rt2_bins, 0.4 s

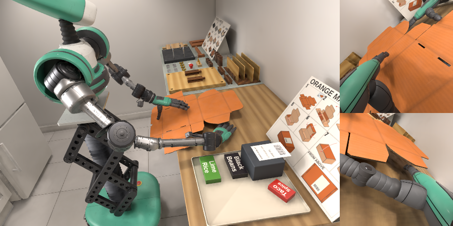R 593 -194 838, 19 28 -94, 54 77 34, 96, tips 122 4 28, 27 143 97, 4 153 102, -18 145 98, -39 125 83. L 385 22 887, 27 -3 -96, -95 15 -27, 96, tips 7 29 114, 27 -143 97, 5 -153 102, -18 -145 97, -39 -125 83. Base. Camera 375 -978 1549, 1 84 -54, 99 -8 -12

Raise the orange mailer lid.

0 128 128 128 128 128 128 0 127 125 131 128 128 128 128 128 128 128 128 128 128 128 128 122 130 142 131 140 125 0 126 127 128 128 128 128 128 128 128 128 128 128 128 128 128 128 128 128
